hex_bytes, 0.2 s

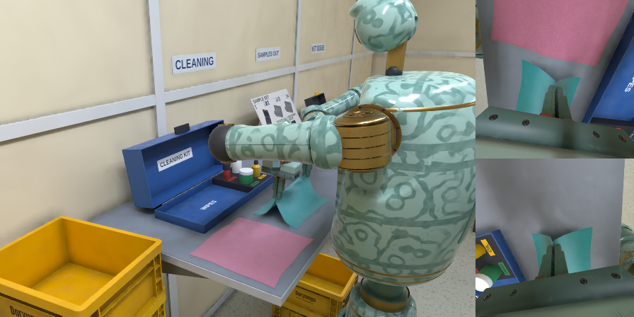R 252 499 1289, -6 100 3, 85 7 -53, 3. L 127 499 1098, -7 100 5, -85 -8 52, 3. Base. Camera 587, 0 32 95, 100 0 0

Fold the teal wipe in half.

80E6D461A89B7F87E7F4080F91C61276380D7F1F2B800800800
